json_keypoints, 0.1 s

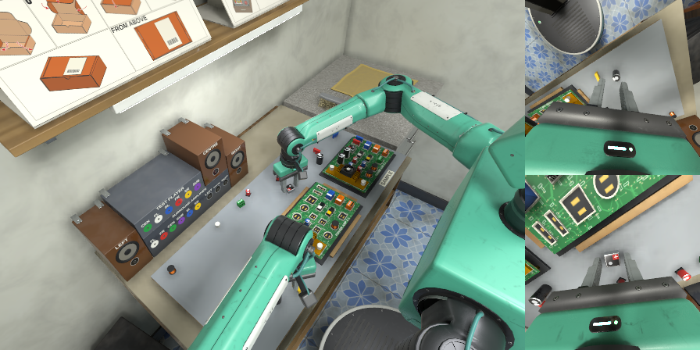R 597 -136 39, 0 0 -100, 37 93 0, 42. L 362 217 167, 0 0 -100, 66 75 0, 29. Base. Camera 199 467 867, 45 -52 -73, -78 -62 -4
{"right": {"points": [597.0, -136.2, 158.7, 585.4, -164.9, 38.6, 608.1, -107.0, 38.7]}, "left": {"points": [362.6, 217.3, 287.5, 378.2, 235.8, 167.4, 346.3, 199.1, 167.5]}, "base": [0.0, 0.0, 0.000]}

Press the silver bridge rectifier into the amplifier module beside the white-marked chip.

{"right": {"points": [596.3, -136.4, 155.8, 584.7, -165.0, 35.8, 607.4, -107.0, 35.9]}, "left": {"points": [362.4, 217.3, 287.5, 378.0, 235.8, 167.5, 346.1, 199.1, 167.5]}}
